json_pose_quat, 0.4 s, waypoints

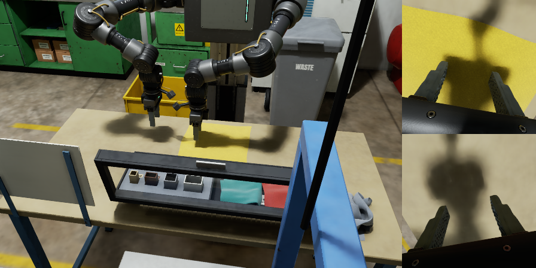R 375 -270 91, 2 0 -100, 100 -2 2, 60. L 383 -89 43, 1 0 -100, -100 2 -1, 60. Base. Camera 1513 84 884, -80 -11 -60, -14 99 0
{"right": {"position": [0.375, -0.270, 0.091], "rotation": [0.009, 0.713, 0.701, 0.007], "gripper": 0.060}, "left": {"position": [0.383, -0.089, 0.043], "rotation": [0.003, -0.701, 0.713, -0.006], "gripper": 0.060}, "base": [0.000, 0.000, 0.000]}

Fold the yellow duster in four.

{"right": {"position": [0.378, -0.164, 0.050], "rotation": [-0.002, 0.714, 0.701, -0.001]}, "left": {"position": [0.387, 0.078, 0.046], "rotation": [0.002, -0.701, 0.713, -0.003]}}
